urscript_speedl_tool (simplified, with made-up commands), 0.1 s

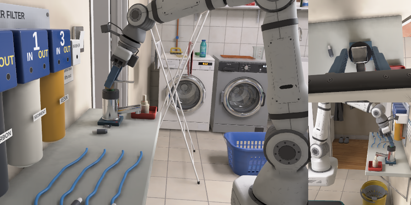R -134 176 920, -43 90 3, 7 0 100, 50. Camera 311, 1 25 97, 100 -3 0

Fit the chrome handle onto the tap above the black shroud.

speedl(in_tool([-0.006, -0.002, -0.037, 0.00, 0.00, 0.00]), a=5)
rq_move(140)
